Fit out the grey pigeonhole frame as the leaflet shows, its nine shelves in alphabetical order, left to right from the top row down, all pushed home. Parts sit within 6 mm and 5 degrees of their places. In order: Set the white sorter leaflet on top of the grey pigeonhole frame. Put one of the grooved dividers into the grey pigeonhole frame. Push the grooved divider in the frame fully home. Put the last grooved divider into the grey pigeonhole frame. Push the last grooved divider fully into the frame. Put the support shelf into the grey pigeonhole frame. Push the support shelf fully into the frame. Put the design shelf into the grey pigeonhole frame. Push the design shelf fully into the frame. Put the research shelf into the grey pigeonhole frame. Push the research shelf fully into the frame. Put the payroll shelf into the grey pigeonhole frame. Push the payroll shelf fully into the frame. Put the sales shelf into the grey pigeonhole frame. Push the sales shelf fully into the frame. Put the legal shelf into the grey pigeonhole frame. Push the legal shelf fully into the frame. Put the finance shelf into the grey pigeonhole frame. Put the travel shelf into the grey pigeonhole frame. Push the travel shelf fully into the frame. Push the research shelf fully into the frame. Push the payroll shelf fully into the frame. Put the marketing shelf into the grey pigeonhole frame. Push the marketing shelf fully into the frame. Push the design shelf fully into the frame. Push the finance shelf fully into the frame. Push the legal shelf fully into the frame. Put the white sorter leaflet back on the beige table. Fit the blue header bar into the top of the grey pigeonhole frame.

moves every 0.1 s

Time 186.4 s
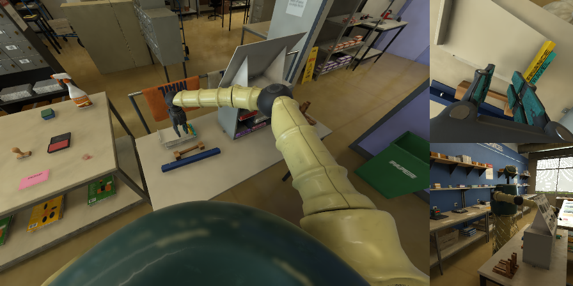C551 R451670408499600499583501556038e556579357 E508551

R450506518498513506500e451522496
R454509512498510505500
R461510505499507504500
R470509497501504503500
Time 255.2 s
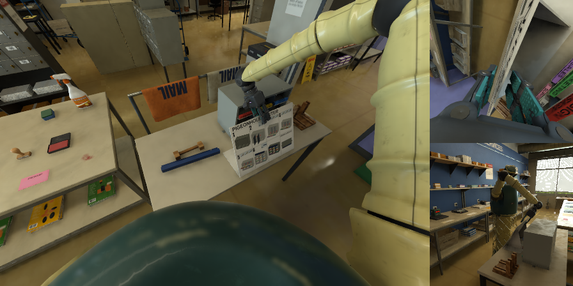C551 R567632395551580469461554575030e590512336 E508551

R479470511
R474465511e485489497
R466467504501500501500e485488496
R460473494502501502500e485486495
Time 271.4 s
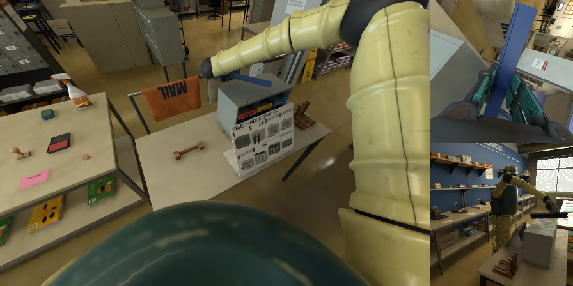C551 R522601452537551578523414545029e582518341 E508551

R519496488488489505500
R520496487488489505500
R520496486488489504500
R521496486488489503500
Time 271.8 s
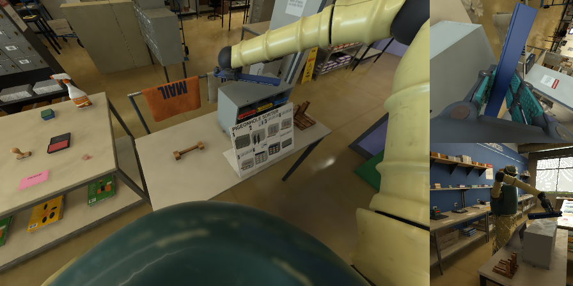C551 R530600447522564573520423561029e601514333 E508551

R522496486487489503500e539500482
R523496486487488502500e538502483
R523497486488488501500e534503483
R522497486488489501500e530504485
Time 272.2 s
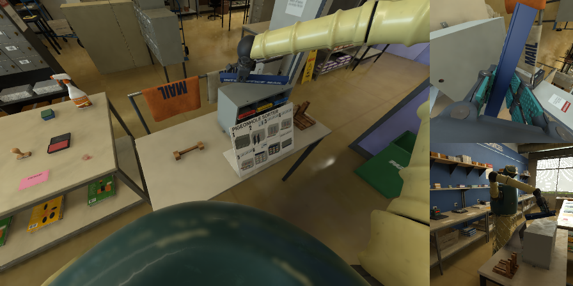C551 R540598440506578562508438578029e617515325 E508551

R522497485487489501500e527506486
R521497486487489500500e524507488
R521498487487489499500e521510491
R521499488487489498500e517510494
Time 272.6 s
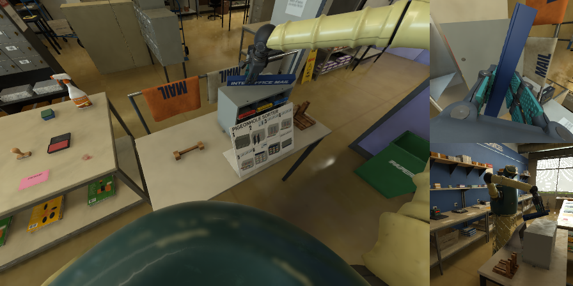C551 R549597434497588548496452587029e628518320 E508551

R519499488487489498500e513510496
R517499488487489498500e510510498
R516500488487489497500
R516501490487489497500
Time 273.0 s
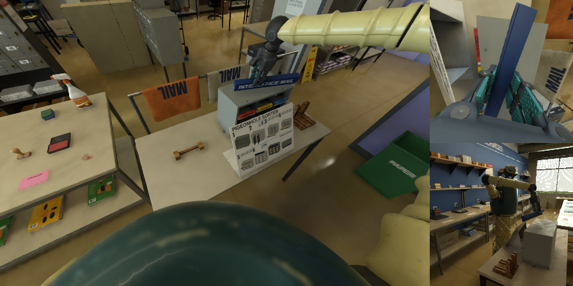C551 R557597428493596528478471593029e634522318 E508551

R515502491487489496500
R514504491488489495500
R512506492488489494500
R510509494489489494500
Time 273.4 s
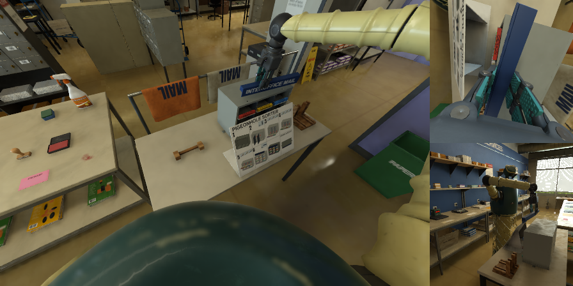C551 R563599424496599509460490591029e633524320 E508551

R508512496490491495500e492509511
R504517499494495496500e494511510
R500521502498497498500
R499518502499499499500
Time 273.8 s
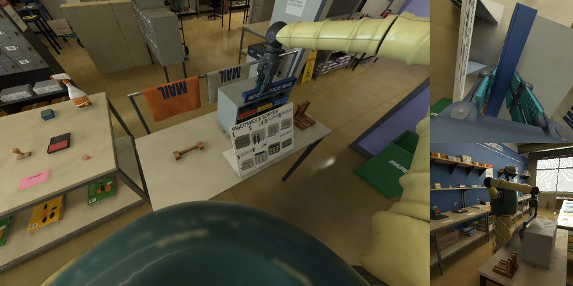C551 R565606424499600501453499588029e630529324 E508551

R499512502
R499507501
R499504500
R499501500501500499500
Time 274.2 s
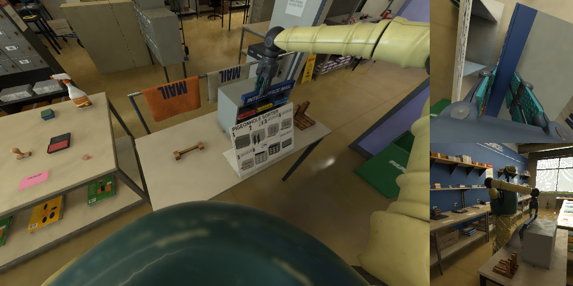C551 R565610425499600501453499588029e630530325 E508551

hold
hold
hold
R499504501
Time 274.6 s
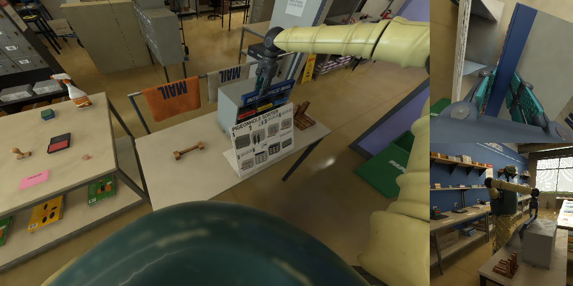C551 R564610425500600501453499588029e629530325 E508551

R498508503
R497509504
R497507503501500500500
R498507501
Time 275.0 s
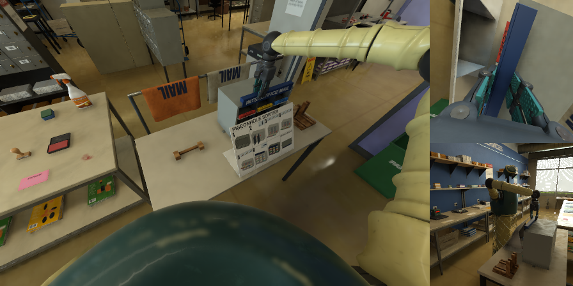C551 R564614426500600501453499588029e628532327 E508551

R499506500
R499504500
hold
hold
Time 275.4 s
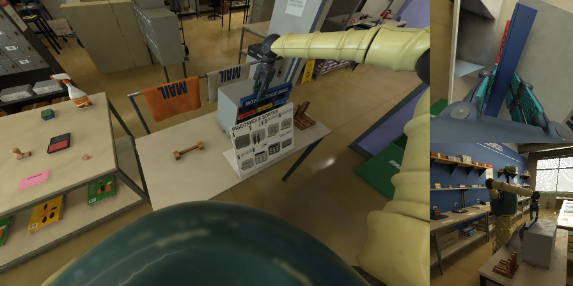C551 R564616427499600501453499588029e628533327 E508551

hold
R500502500
R500504500e502506501
R500504501e502506501
Re500502501
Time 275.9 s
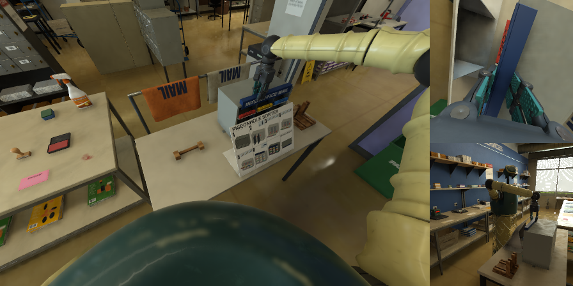C551 R564617427500600501453499588029e629534328 E508551

hold
hold
R499499500
hold
hold
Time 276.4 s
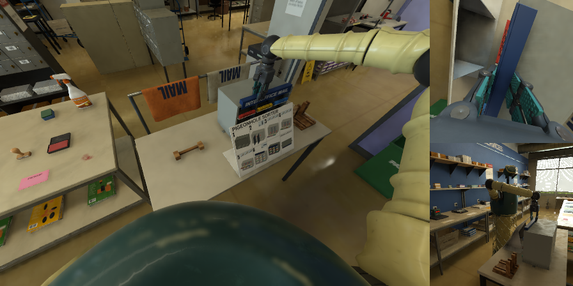C551 R563617427500600501453499588029e629534328 E508551

hold
R500500500500500500521
hold
hold
hold
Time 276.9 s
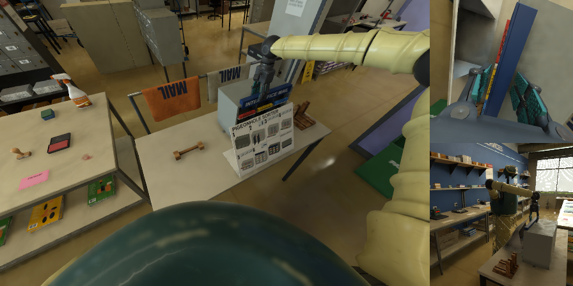C551 R564617427500600501453499588050e629534328 E508551

hold
hold
R500489500
R500478500
R499469500
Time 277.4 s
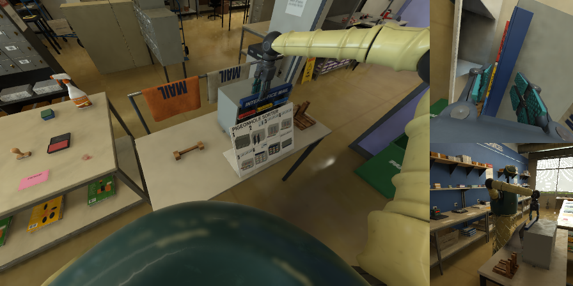C551 R564614427500600501453498588050e628532327 E508551

R499468498500500500540e500489495
R499473493500500500540
R500481486500500500540
R500482477500500500540
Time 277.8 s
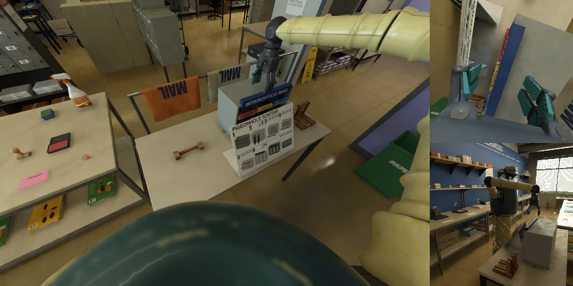C551 R564601423499600502453498588091e630526323 E508551

R499481470499500500521
R498483472e514491484
R499488480
R499494490
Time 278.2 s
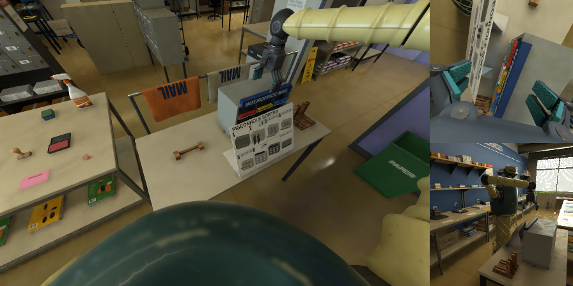C551 R563594413499600502453498588112e636522317 E508551

hold
hold
hold
hold
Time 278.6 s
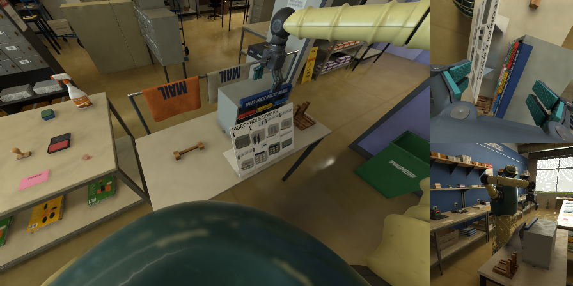C551 R563594412499600501453499588112e636522316 E508551

R500500500
hold
hold
hold
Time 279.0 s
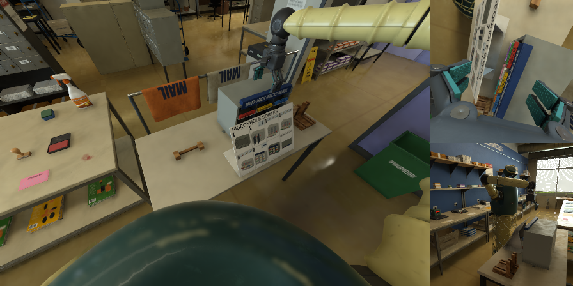C551 R563594412499600501453499588112e636522316 E508551

hold
hold
hold
hold
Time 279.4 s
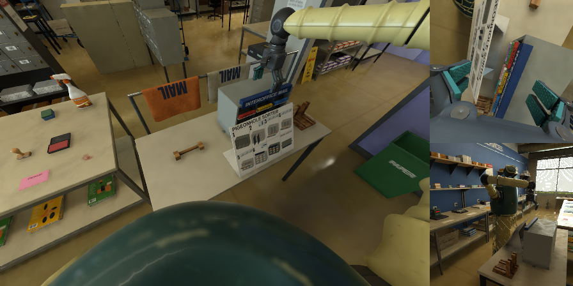C551 R563594412499600501453499588112e636522316 E508551

done
